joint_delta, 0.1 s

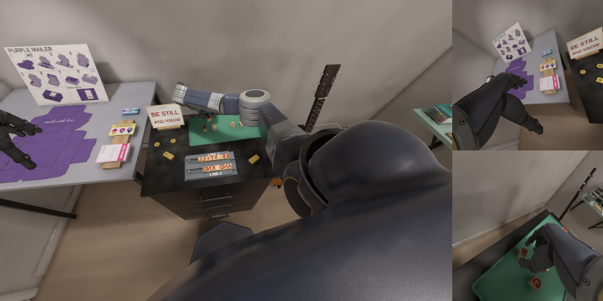R joints 13 73 -89 38 42 -89 124, 659 -256 860, 15 0 -99, 1 -100 1, 17, tips 15 24 125, 15 70 126, 6 43 73, -10 40 66, -21 39 60. L joints 55 84 -54 102 66 -97 35, 511 264 1141, 0 0 -100, -100 0 0, 96, tips 15 12 123, 21 -106 124, 4 -106 125, -13 -107 122, -28 -104 102. Torso joints 595. Base. Head -31 57. Camera 95 -35 1443, 47 -28 -84, -51 -86 0

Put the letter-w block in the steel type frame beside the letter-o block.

R495491499490496511502501t500500500i500500500m500500500r500500500l500500500 B500500500
